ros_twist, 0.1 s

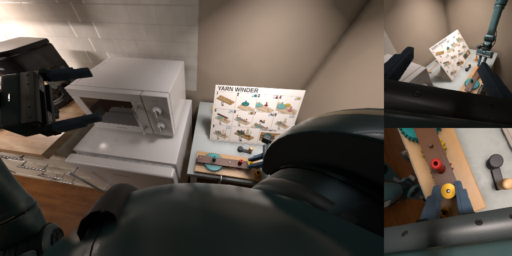R 207 -391 887, 39 36 -85, 68 -73 0, 24. L 413 51 1260, -2 -100 -7, -92 4 -38, 110. Base. Head -28 49. Camera 99 -36 1419, 59 -31 -75, -46 -89 0

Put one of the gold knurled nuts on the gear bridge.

right_twist: {linear: {x: 0.000, y: 0.000, z: 0.000}, angular: {x: 0.00, y: 0.00, z: 0.00}}
right_gripper: {position: 0.036}
left_twist: {linear: {x: 0.000, y: 0.000, z: 0.000}, angular: {x: 0.00, y: 0.00, z: 0.00}}
left_gripper: {position: 0.110}
cmd_vel: {linear: {x: 0.000, y: 0.000}, angular: {z: 0.00}}
head: {pan: 0.00, tilt: 0.00}
